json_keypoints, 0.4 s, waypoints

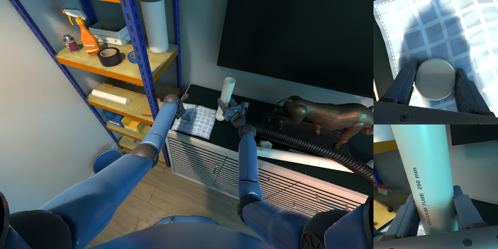R 703 -206 180, 95 32 0, 32 -95 0, 49. L 714 9 21, 30 -29 -91, -70 -71 -1, 56. Camera 105 0 757, 60 0 -80, 0 -100 0
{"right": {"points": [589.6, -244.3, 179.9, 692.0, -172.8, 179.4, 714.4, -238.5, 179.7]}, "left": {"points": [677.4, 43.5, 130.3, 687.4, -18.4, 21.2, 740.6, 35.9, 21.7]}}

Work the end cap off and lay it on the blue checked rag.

{"right": {"points": [589.4, -244.2, 180.3, 693.4, -177.4, 179.9, 712.6, -233.7, 180.1]}, "left": {"points": [677.0, 43.5, 131.0, 677.8, -28.0, 21.8, 749.6, 45.4, 22.5]}}
